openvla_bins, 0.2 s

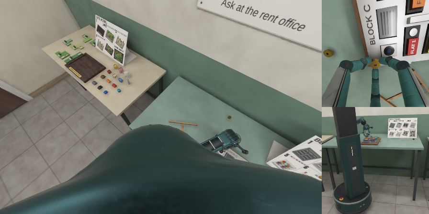R 399 242 773, 0 47 88, -98 18 -10, 24, tips 0 -19 152, 17 10 153, -18 11 152. Base. Head -7 62. Camera 1707, 0 -47 -88

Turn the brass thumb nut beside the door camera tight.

128 128 128 128 128 128 36 128 126 128 131 130 128 130 127 128 128 128 128 128 128
